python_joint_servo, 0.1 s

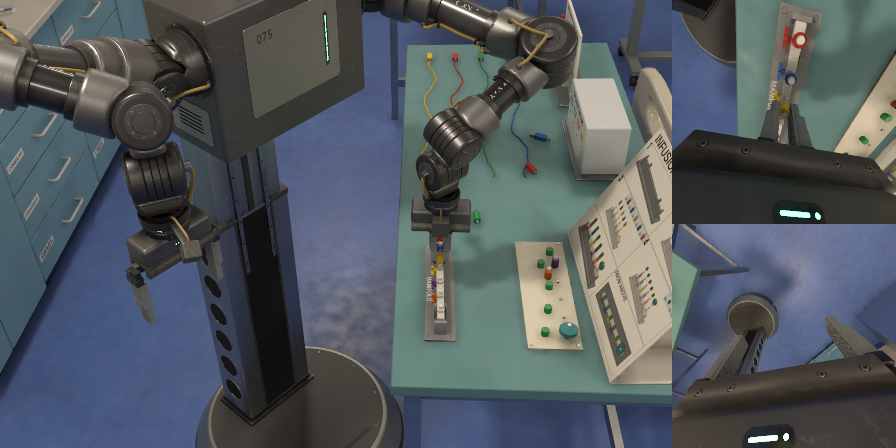R joints -19 123 17 139 -62 16 153, 334 -425 342, 0 0 -100, 0 -100 0, 110. L joints 81 15 -116 117 -68 -20 139, 370 123 83, 0 0 -100, 79 62 0, 13. Torso joints 891. Camera 1141 -855 1138, -58 53 -62, 71 70 -6
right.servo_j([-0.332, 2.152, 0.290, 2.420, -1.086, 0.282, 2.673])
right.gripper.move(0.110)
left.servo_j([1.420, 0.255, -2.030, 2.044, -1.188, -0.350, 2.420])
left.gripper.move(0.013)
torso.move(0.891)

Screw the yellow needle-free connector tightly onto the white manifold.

right.servo_j([-0.334, 2.154, 0.292, 2.420, -1.085, 0.282, 2.675])
left.servo_j([1.417, 0.256, -2.030, 2.042, -1.186, -0.351, 2.415])
left.gripper.move(0.000)
